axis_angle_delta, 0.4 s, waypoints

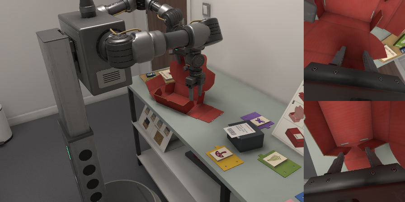R 521 -78 85, -2 -1 -100, 96 27 -2, 61. L 574 109 204, 28 8 -96, -27 96 0, 50. Base. Camera -273 -1158 809, 39 78 -48, 87 -48 -8

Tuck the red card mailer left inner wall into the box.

right position: 0.0 0.1 -1.1; rotation: -0.31 0.94 0.15 0.5; gripper: 5.0
left position: 0.2 0.0 -0.1; rotation: 0.03 0.99 0.14 0.1
